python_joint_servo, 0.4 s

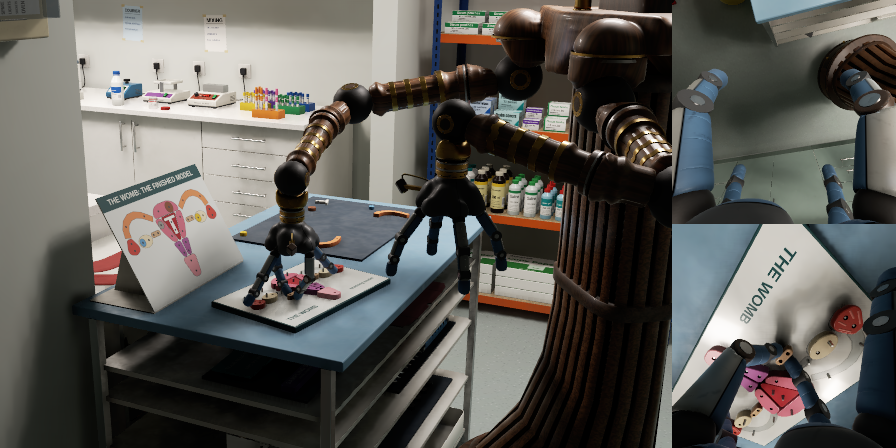R joints 16 82 -105 78 84 -74 117, 729 12 35, 0 0 -100, 61 -79 0, 12, tips 0 -16 179, 143 0 160, 0 16 179, -146 0 158. L joints 86 78 -83 131 85 -103 132, 479 432 234, 0 0 -100, -2 -100 0, 195, tips 0 110 179, 110 0 179, 0 -110 179, -110 0 179. Torso joints 397. Base. Camera 964 1904 774, -17 -94 -29, -98 17 1
right.servo_j([0.284, 1.426, -1.833, 1.369, 1.473, -1.288, 2.037])
right.gripper.move(0.012)
right.move_thumb(0.000, -0.016, 0.179)
right.move_index(0.143, 0.000, 0.160)
right.move_middle(0.000, 0.016, 0.179)
right.move_ring(-0.146, 0.000, 0.158)
left.servo_j([1.499, 1.358, -1.440, 2.280, 1.486, -1.805, 2.310])
left.gripper.move(0.195)
left.move_thumb(0.000, 0.110, 0.179)
left.move_index(0.110, 0.000, 0.179)
left.move_middle(0.000, -0.110, 0.179)
left.move_ring(-0.110, 0.000, 0.179)
torso.move(0.397)
base.move(0.000, 0.000, 0.000)

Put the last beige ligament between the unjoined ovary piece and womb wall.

right.gripper.move(0.000)
right.move_thumb(0.000, -0.013, 0.178)
right.move_index(0.141, 0.000, 0.162)
right.move_middle(0.000, 0.011, 0.176)
right.move_ring(-0.139, 0.000, 0.163)
